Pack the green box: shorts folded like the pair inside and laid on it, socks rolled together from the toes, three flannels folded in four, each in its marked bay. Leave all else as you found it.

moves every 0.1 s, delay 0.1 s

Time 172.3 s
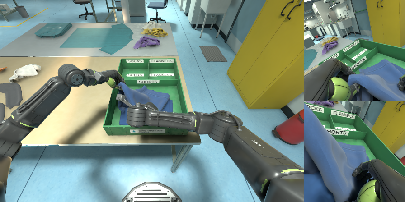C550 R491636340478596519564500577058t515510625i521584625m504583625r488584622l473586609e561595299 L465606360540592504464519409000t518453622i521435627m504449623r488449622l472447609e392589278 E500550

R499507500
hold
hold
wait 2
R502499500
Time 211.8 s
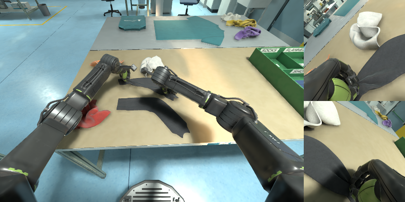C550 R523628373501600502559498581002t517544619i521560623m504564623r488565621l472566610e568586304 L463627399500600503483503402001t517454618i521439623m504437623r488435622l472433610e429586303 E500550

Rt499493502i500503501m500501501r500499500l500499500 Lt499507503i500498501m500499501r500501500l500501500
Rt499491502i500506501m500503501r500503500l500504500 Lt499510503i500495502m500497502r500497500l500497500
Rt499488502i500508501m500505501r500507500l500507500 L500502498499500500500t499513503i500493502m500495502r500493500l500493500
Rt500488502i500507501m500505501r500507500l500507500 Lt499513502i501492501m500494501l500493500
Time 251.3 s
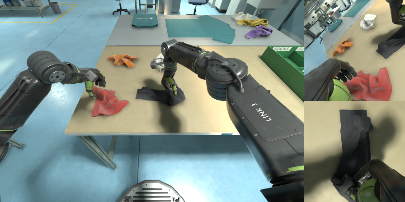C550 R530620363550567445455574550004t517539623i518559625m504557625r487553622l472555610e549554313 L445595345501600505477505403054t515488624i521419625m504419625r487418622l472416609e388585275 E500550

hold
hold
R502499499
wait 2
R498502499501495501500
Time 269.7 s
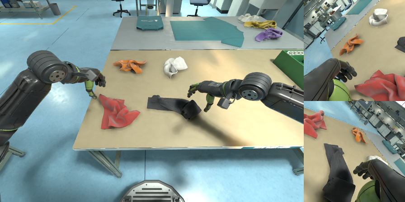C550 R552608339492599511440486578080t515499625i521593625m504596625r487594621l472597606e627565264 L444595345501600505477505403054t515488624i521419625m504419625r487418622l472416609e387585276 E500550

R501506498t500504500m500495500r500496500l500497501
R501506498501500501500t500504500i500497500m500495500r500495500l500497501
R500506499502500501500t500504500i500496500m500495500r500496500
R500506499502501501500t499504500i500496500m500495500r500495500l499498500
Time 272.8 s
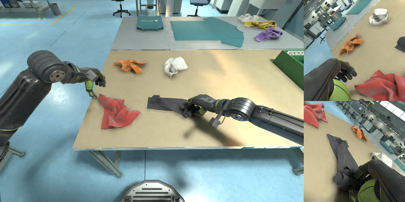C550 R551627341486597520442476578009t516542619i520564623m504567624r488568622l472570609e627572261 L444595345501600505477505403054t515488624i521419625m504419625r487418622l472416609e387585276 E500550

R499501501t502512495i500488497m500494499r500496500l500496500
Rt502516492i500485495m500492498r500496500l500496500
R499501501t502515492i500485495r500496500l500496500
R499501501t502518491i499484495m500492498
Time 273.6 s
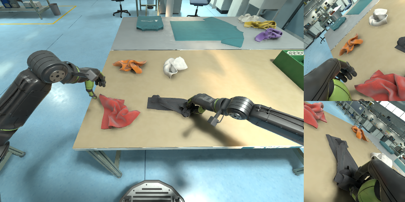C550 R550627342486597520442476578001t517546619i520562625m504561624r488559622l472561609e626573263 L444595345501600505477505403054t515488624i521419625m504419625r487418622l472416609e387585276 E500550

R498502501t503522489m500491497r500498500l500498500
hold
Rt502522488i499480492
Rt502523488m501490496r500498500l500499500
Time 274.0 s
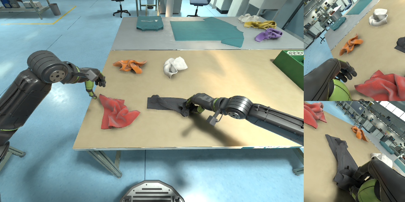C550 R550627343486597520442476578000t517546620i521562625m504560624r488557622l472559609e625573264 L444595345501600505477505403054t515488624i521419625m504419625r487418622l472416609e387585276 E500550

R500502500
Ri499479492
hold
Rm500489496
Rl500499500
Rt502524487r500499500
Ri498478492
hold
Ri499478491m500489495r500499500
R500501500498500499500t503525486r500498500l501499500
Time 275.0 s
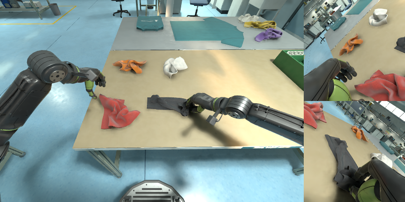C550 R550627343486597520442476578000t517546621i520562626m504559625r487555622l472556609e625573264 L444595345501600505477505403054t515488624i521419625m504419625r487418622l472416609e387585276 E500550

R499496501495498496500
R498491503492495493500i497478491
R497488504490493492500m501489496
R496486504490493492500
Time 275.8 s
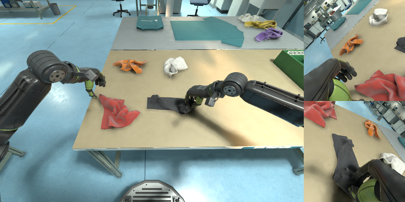C550 R549620344500600500432500573000t518546621i521562626m504557625r487553622l473555609e620568277 L444594345501600505477505403054t515488624i521419625m504419625r487418622l472416609e387585276 E500550

R489492506493489490500m500490495l500499500
R489493506493489491500t501526485
R490493506493489491500
R491493506494489490500
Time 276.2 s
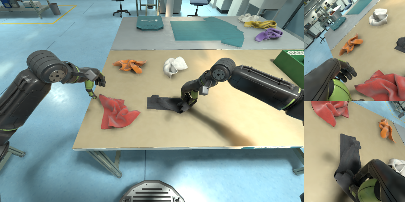C550 R545617347517598489422520559000t518548621i516562626m503555624r487552622l473554609e611566288 L444594345501600505477505403054t515488624i521419625m504419625r487418622l472416609e387585276 E500550

R491493506494489490500
R490495505494489491500
R490498504495490491500
R490501503496490490500
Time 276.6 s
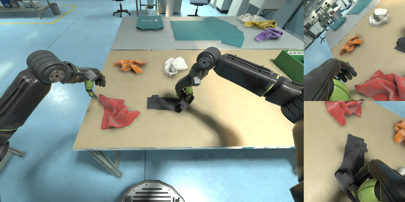C550 R542615349531594484418535545000t518548621i516562626m503555624r487552622l473554609e601564298 L444594345501600505477505403054t515488624i521419625m504419625r487418622l472416609e387585276 E500550

R490502502497490490500
R490502502498490490500
R490502503497490490500
R490503503497490490500
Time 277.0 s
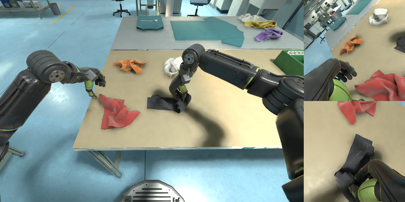C550 R538616351548586485418551528000t519548621i516562626m503554624r487552622l473554609e591562304 L444594345501600505477505403054t515488624i521419625m504419625r487418622l472416609e387585276 E500550

R490503502497491490500
R490504501498491489500
R490506501498490488500
R489509500499490487500
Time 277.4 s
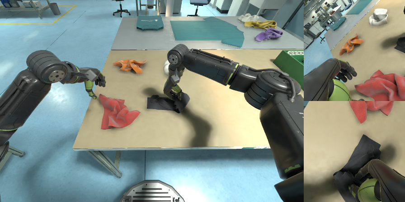C550 R534617352563577489425564514000t519548621i516562626m503554624r487552622l473554609e579561309 L444594345501600505477505403054t515488624i521419625m504419625r487418622l472416609e387585276 E500550

R488510499499491486500e466498507
R490509499499492488500
R495504499499495494500
hold
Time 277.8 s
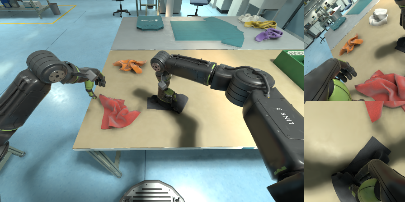C550 R529621353578563496437578503000t519548621i515562626m503554624r487552622l473554609e566561312 L445595345501600505477505403054t515488624i521419625m504419625r487418622l472416609e388585275 E500550

R502500499
hold
hold
hold
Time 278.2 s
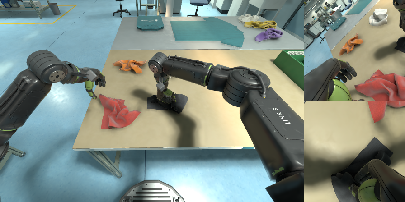C550 R529621353579562497438579502000t519548621i515562626m503554624r487552622l473554609e564561312 L445594345501600505477505403054t515488624i521419625m504419625r487418622l472416609e387585276 E500550

R497504499
R494508499t501524486i504476491m501493497
Rt499517492i504479493m501495498r500501500l500501500
Rt497500500i505488497m500501500r500505500l500505500
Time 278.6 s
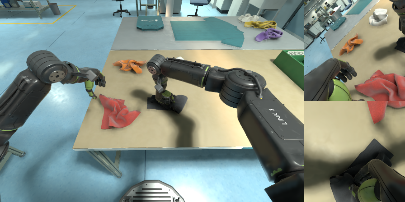C550 R528623353578562497438579502000t519548621i515562626m503554624r487552622l473554609e563562312 L445595345501600505477505403054t515488624i521419625m504419625r487418622l472416609e388585276 E500550

R502498499t496489503i504496499m500505501r500507500l500506500
R502497499t494485503i503499499m501508501r500508500l499508500
R502497499t494485502m501508501l500506500
R502497499t497487501i502504499m501506500r500505500l500506500
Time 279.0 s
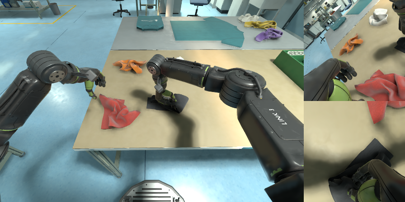C550 R527623353579562497438579502009t516535624i521560625m504560625r487560622l472561609e563562312 L445595345501600505477505403054t515488624i521419625m504419625r487418622l472416609e388585276 E500550

Rt499495500i501504500m500503500
R502497499t501498500i500505500m500503500r500505500l500505500
Rl500503500
R502497499t501498500i499504500m500504500r500505500l500504500
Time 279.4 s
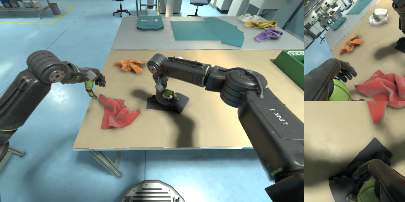C550 R528623353579562497438579502021t514527624i522564625m504564625r487564622l472566609e563562312 L445595345501600505477505403054t515488624i521419625m504419625r487418622l472416609e388585276 E500550

R503498499l500503500
R502497499
R497495499
R492491499
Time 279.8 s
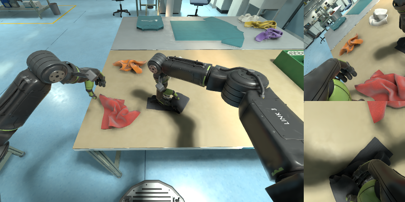C550 R528622353579562497438579502027t515526624i521568625m504568625r487569622l472571609e564561312 L445595345501600505477505403054t515488624i521419625m504419625r487418622l472416609e388585276 E500550

R489490499
R490490499t500498500i500503500m500502500r500502500l500502500
R495488499501501507500
R500485499501502514500t500496500i500504500m500504500r500503500l500504500
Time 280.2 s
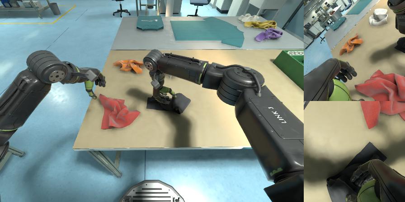C550 R524618353578563497437578502029t515525624i521569625m504569625r487570622l472572609e561560313 L445595345501600505477505403054t515488624i521419625m504419625r487418622l472416609e388585275 E500550

R505484499501503517500
R505484499501503517500t500496500i500503500m500504500r500504500l500504500
R504485499501502517500t500497500
R504486499501502517500
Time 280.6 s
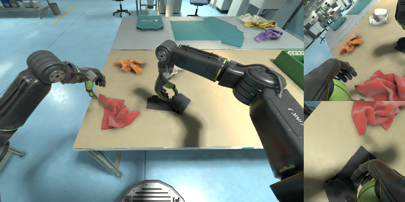C550 R524613353563578496422563505036t515522624i521573625m504573625r487573622l472575609e572559311 L445594345501600505477505403054t515488624i521419625m504419625r487418622l472416609e387585276 E500550

R509489497502504517500e532503490
R515493496503506518500e539506485
R518496496503506518500
R518497495503506517500
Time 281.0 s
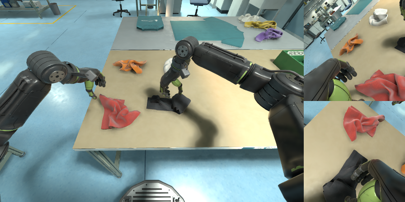C550 R527609352537593497408537513039t515520624i521574625m504574625r487575622l472577609e587560306 L445595345501600505477505403054t515488624i521419625m504419625r487418622l472416609e387585275 E500550

R517496495503506517500
R517497495503506518500
R517497495503506518500
R517497495503506517500
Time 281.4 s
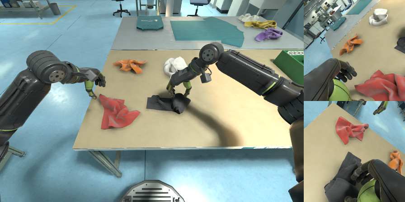C550 R533608351515599499403515521039t515520624i521574625m504574625r487575622l472577609e602566297 L444594345501600505477505403054t515488624i521419625m504419625r487418622l472416609e387585276 E500550

R517497495503506517500
R516498496503505516500
R510498497502503510500
hold
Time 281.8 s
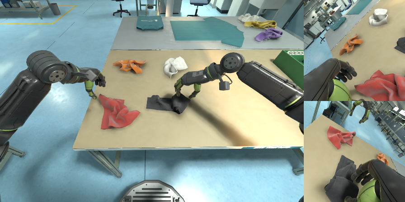C550 R539607350490599503405490529039t515520624i521574625m504574625r487575622l472577609e613571285 L444594345501600505477505403054t515488624i521419625m504419625r487418622l472416609e387585276 E500550

hold
R499500500500500500500
R500499499
R501500499500501500500 L503499499500501500500t500503500i500497500m500497500r500497500l500497500
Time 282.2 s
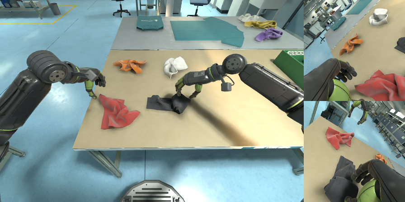C550 R539607350487599504406486530039t515520624i521574625m504574625r487575622l472577609e614572283 L444595345501600505477505403054t515488624i521419625m504419625r487418622l472416609e387585276 E500550

R502503499500504501500 L519503500498506501500
R502507498501506502500r500499500 L536507501496512502500t500505500i500495500m500495500r500495500l500496500
R504509498501507503500 L545508502495514503500
R504509499502507503500 L545507502494515503500t500505500i500495500m500495500r500496500l501499500
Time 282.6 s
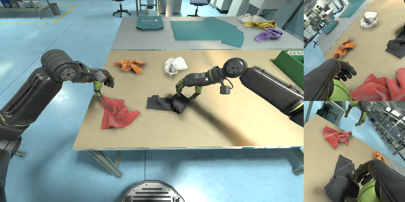C550 R540609349485599506408484536039t515520624i521574625m504574625r487575622l472577609e615572282 L455597345499600501466501406062t515492624i521414625m504414625r487414622l472412609e392587281 E500550

R504509499502508502500 L545507502495515503500l501498500
R503509498501508502500t500501500l500499500 L544508501495514503500t500505500i500496500m500495500r500496500l500496499
R502508498501507503500t501506500i500498500m500499500 L544509501495514502500l500496499
R503509498501507503500t500501500i501500500m500501500 L544508502495515502500t500504500i500495500m500496500r500495500l500495498
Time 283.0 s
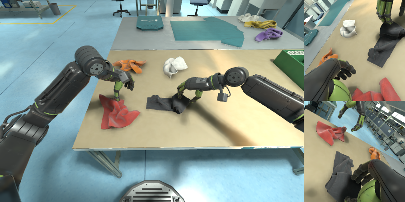C550 R541613349483598509413480545039t515520624i521574625m504574625r487574622l472577609e617574277 L471600346494600494449492414071t515496624i521410625m504410625r487410622l473409609e405588292 E500550

R503509499502508502500t500499500m500499500e505499492 L544508502495515502500t500503500
R502509499502507502500i500501500 L542508501495514502500
R501507499501504501500 L530508502497509502500
R498508499 L517508503499505501500
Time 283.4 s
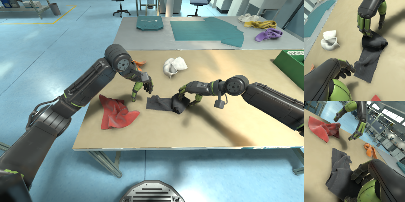C550 R542618349480597513419476554038t515520624i521574625m504574625r487574622l472576609e619575273 L491605347488598487431482430080t515501624i521405625m504406625r487405622l473405607e420587300 E500550

R497508500 L510508503
R497508500 L508509502500502500500
R497508500 L509509503500502500500
R498508500 L510508503500502500500
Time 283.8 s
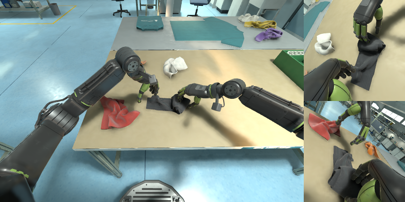C550 R542621350480597513419476554038t515520624i521574625m504573625r487574622l472576609e619576273 L496608348486598487429481433080t515501624i521405625m504406625r487405622l473405607e426587302 E500550

R498508500 L510508503500502501500
R498508500 L510508503500502501500
R497508500 L510508503499503500500
R497508500 L509508503
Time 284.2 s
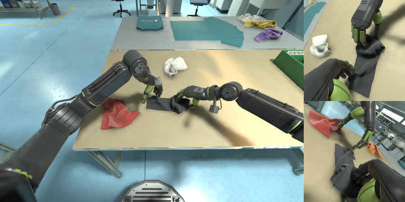C550 R541625350480597513419476554038t515520624i521574625m504573625r487574622l472576609e618578274 L501612350485598487427480435080t515501624i521405625m504406625r487405622l473405607e430588303 E500550

R498505499i500499500 L505504501500501500500
hold
Ri500500501m500501501
hold
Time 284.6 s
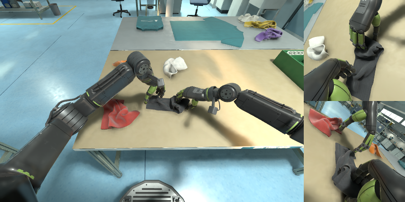C550 R541627351480597514419475554038t515520624i521573625m504573625r487574622l472576609e617579274 L503615351484598487425479437080t515501624i521405625m504406625r487405622l473405607e433588304 E500550

hold
hold
L498500500
Ri501501500m499500500
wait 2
R499502499t500503500i500497500m500499500r500493500l500493500 L499501500
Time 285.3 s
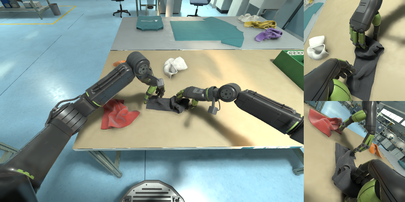C550 R541627351479597514420475554038t515520624i521573626m504573625r487574622l472576609e617579274 L503615351484598487425479437080t515501624i521405625m504406625r487405622l473405607e433588303 E500550

R498503500t501512498i500493499m501497499 L499504500
R497502500t502523494i499487497m501493498 L499505499
R497502499t503533487i499481494m500490497r500497500l501497500 L499505499
R498503499t503528489i499482495m500490498r500497500l501497500 L499504499
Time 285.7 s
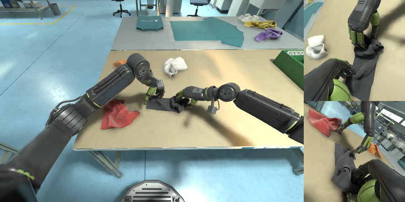C550 R540627351479597514420475554015t516537621i520566624m504568624r487568622l472569609e617579274 L503617352484598486425479437080t515501624i521405625m504406625r487405622l473405607e433589303 E500550

R498502499i500485495m500492498r500496500l500496500 L499504499
R498502499i500484495m500492498r500495500l500496500 L500504499
R498502500t502517492i500482495m500491498r500495499l500496500 L500505499
R497502500t502518491r500496499l500497500 L499505499
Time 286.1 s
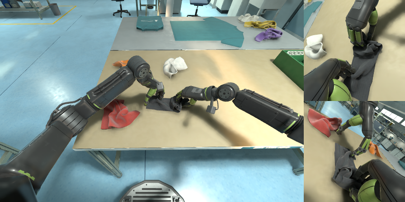C550 R539627352480597514419475554004t517544619i520563624m504564623r487563622l472565609e616580275 L503619352484598487425479437080t515501624i521405625m504406625r487405622l473405607e432590303 E500550

R497503500t502519491i500481494m501491498r500496500l500497500 L499505499
R497503500t503521490i499481493m501491497r500496500l500497500 L499505500
R497503500i499480493m501491497l500497500 L499504500
R497503500t502522489m500490497r500497499 L499504499
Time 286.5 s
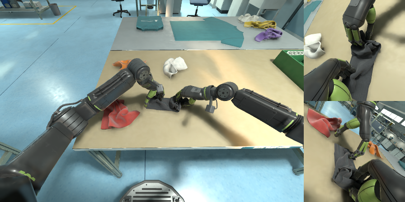C550 R539627352479597514419475554003t517543620i520562625m504562624r487559622l472561609e616580276 L503622352484598486425479437080t515501624i521405625m504406625r487405622l473405607e432591302 E500550

Rt502523488i500479492r500497500l500498500 L499504499
Rm500490496r500497500l500498500 L499503499
Rt503524488i499478492m501490496
Rr501497499
